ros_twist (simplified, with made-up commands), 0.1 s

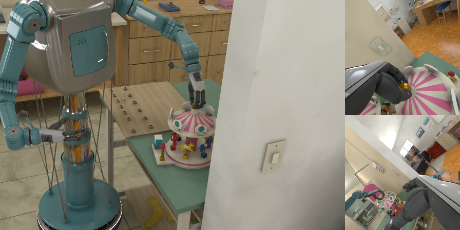R 347 -285 242, 6 100 6, 100 -5 -2, 96, tips 15 -12 123, 21 106 124, 4 106 125. L 588 156 255, 0 1 -100, -91 42 1, 19, tips 16 -29 124, 22 -62 125, 3 -63 125. Base. Camera 1417 -1162 1084, -50 71 -50, 79 61 7

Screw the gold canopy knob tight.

right_twist: {linear: {x: 0.000, y: 0.000, z: 0.000}, angular: {x: 0.00, y: 0.00, z: 0.00}}
right_gripper: {position: 0.096}
right_thumb: {thumb_x: 0.000, thumb_y: 0.000, thumb_z: 0.000}
right_index: {index_x: 0.000, index_y: 0.000, index_z: 0.000}
right_middle: {middle_x: 0.000, middle_y: 0.000, middle_z: 0.000}
left_twist: {linear: {x: 0.000, y: 0.004, z: 0.000}, angular: {x: 0.01, y: -0.03, z: -1.60}}
left_gripper: {position: 0.004}
left_thumb: {thumb_x: 0.000, thumb_y: 0.000, thumb_z: 0.000}
left_index: {index_x: 0.000, index_y: 0.000, index_z: 0.000}
left_middle: {middle_x: 0.000, middle_y: 0.000, middle_z: 0.000}
cmd_vel: {linear: {x: 0.000, y: 0.000}, angular: {z: 0.00}}
